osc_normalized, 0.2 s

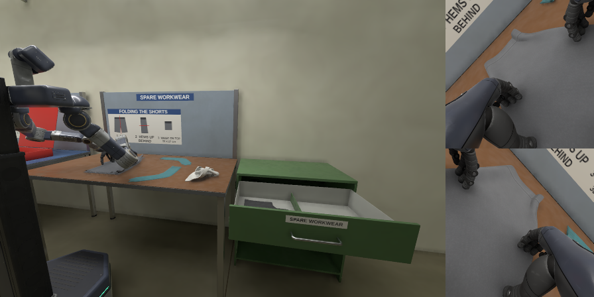R 535 -102 825, 0 0 -100, 97 26 0, 71, tips 15 4 124, 21 90 125, 4 90 125, -13 90 122, -27 88 110. L 532 100 825, 0 0 -100, -98 19 0, 70, tips 15 -4 124, 21 -89 126, 4 -90 126, -13 -90 122, -27 -92 108. Base. Camera -620 -1076 1199, 97 17 -18, 18 -98 1

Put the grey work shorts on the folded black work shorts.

[0.004, -0.002, -0.025, 0.000, 0.000, 0.000, -0.48, 0.000, 0.000, 0.000, 0.000, 0.000, 0.000, 0.000, 0.000, 0.000, 0.000, 0.000, 0.000, 0.000, 0.000, 0.000, 0.001, 0.002, -0.027, 0.004, -0.016, 0.000, -0.47, 0.000, 0.000, 0.000, 0.000, 0.000, 0.000, 0.000, 0.000, 0.000, 0.000, 0.000, 0.000, 0.000, 0.000, 0.000, 0.000, 0.000, 0.000]
